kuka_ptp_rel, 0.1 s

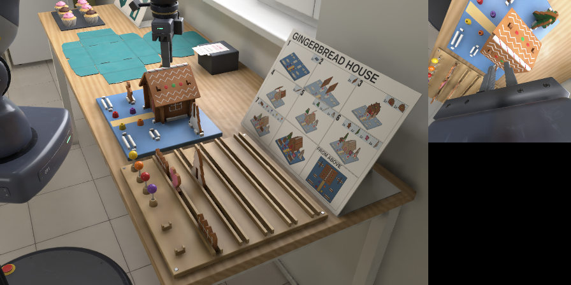R joints -46 35 86 1 59 47, 378 327 179, -1 0 -100, 2 100 0, 22. Torso joints 521. Base. Camera 578 -691 620, -6 82 -57, 100 8 1

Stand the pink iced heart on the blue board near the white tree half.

PTP_REL {A1 2.55, A2 -0.93, A3 2.70, A4 -0.18, A5 -1.85, A6 1.32}
